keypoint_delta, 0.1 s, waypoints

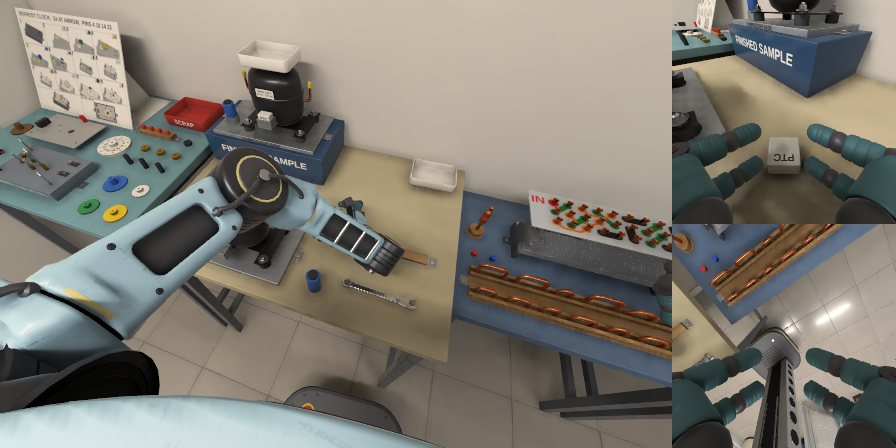R 434 346 93, 0 100 0, 63 0 -78, 37, tips 18 -27 111, 19 26 111, -19 27 111, -19 -27 111. L -15 558 449, -49 37 79, 85 0 53, 39, tips 19 28 112, 19 -28 112, -19 -28 112, -19 28 112. Base. Camera 1392, 0 80 59, 100 0 0

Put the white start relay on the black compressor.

R499500499498499505504499498t500500499i500501500m500500500r500501500 L497507504498502497506502503t500501500i500500500m500500500r500500500 B500500500
